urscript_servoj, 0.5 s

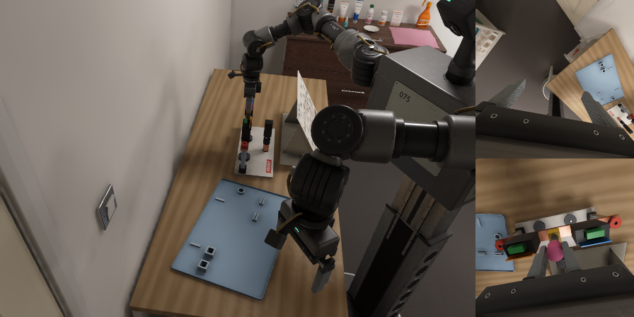R joints 77 103 -105 90 -62 3 -71, 204 -721 1032, 0 0 -100, -53 -85 0, 28. L joints 126 9 -127 72 -74 43 147, 608 177 1338, 0 0 -100, 0 -100 0, 110. Torso joints 936. Base. Camera 929 482 1952, -37 -65 -66, -89 46 5
servoj([1.3409, 1.7987, -1.8411, 1.5680, -1.0762, 0.0531, -1.2377]) # right
rq_move(189) # right
servoj([2.2047, 0.1621, -2.2191, 1.2501, -1.2858, 0.7534, 2.5587]) # left
rq_move(0) # left
set_torso([0.936])
set_base([0.000, 0.000, 0.0000])

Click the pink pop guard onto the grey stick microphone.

servoj([1.3289, 1.7813, -1.8811, 1.5554, -1.0231, 0.0583, -1.2306]) # right
rq_move(214) # right
